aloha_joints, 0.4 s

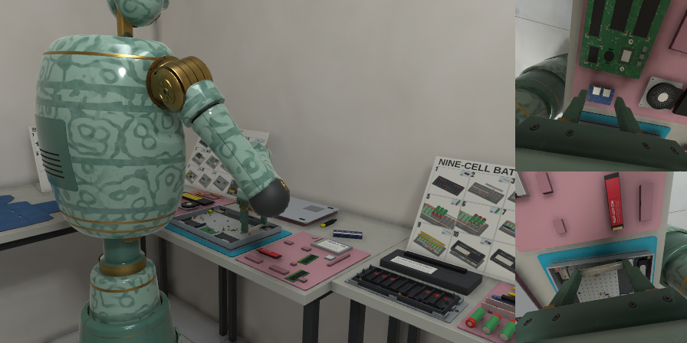R joints 22 37 -46 120 81 -121 3, 335 -179 62, 3 6 -100, -100 -5 -4, 75. L joints 64 53 -106 128 74 -85 19, 276 211 50, 0 0 -100, 100 0 0, 51. Torso joints 398. Base. Camera -538 -1045 506, 70 68 -22, 70 -71 1
[1.122, 0.930, -1.851, 2.228, 1.284, -1.484, 0.324, 0.46, 0.378, 0.645, -0.796, 2.088, 1.408, -2.112, 0.045, 0.68, 0.398, 0.000, 0.000, 0.000]

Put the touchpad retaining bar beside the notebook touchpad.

[1.120, 0.930, -1.851, 2.226, 1.283, -1.482, 0.322, 0.46, 0.354, 0.470, -0.891, 2.115, 1.388, -2.332, 0.934, 0.59, 0.399, 0.000, 0.000, 0.000]
